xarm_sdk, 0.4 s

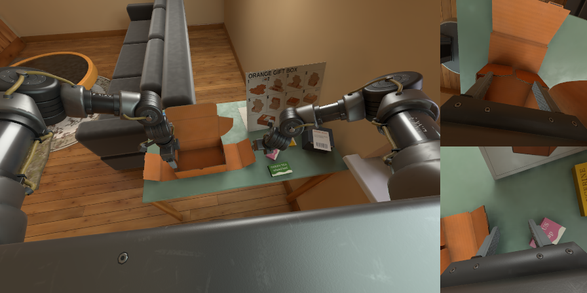R 510 -248 38, 40 3 -91, 6 -100 -1, 60. L 472 164 85, 1 0 -100, 100 7 1, 84. Base. Head -6 58. Camera 116 -8 707, 53 -5 -85, -10 -99 0
right.set_servo_cartesian([509.9, -248.0, 37.8, -179.6, -23.9, 3.5])
right.set_gripper_position(467)
left.set_servo_cartesian([471.9, 163.7, 84.9, 179.3, 0.2, 94.1])
left.set_gripper_position(648)
base.move(0.0, 0.0, 0.0)
head.move(-5.9, 58.0)

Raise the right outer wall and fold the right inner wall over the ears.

right.set_servo_cartesian([510.2, -224.2, 46.3, -163.0, -23.1, -3.1])
right.set_gripper_position(577)
left.set_servo_cartesian([472.9, 165.4, 75.8, 180.0, 0.0, 94.1])
left.set_gripper_position(650)
